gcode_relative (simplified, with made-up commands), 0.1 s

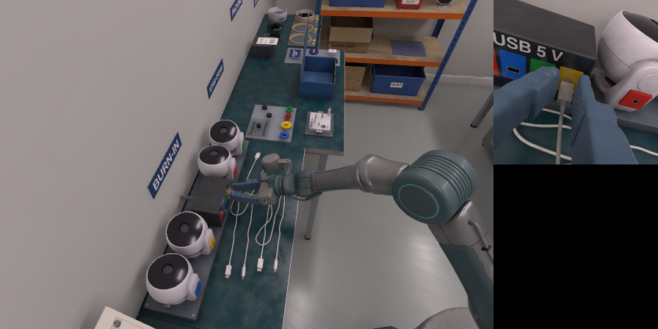R 775 -242 74, 92 14 -36, 15 -99 2, 19. Base. Camera 463 276 866, 30 -59 -75, -92 -39 -6

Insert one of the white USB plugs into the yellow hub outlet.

G91 G1 X0.0 Y0.0 Z0.0 A0.0 B0.0 C0.0 S0.2
